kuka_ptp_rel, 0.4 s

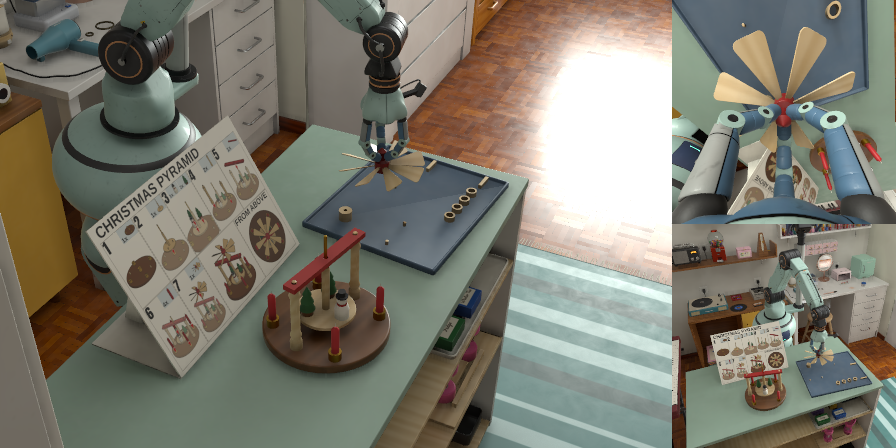R joints -11 27 100 0 46 70, 486 102 170, 0 2 -100, 52 -85 -1, 8, tips 0 -12 146, 10 6 145, -11 7 145. Torso joints 300. Base. Camera 1097 -1313 1114, -36 72 -59, 89 45 0

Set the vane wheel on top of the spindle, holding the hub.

PTP_REL {A1 10.36, A2 -2.72, A3 -3.68, A4 1.47, A5 6.82, A6 -9.53}
GRIP(0.0)
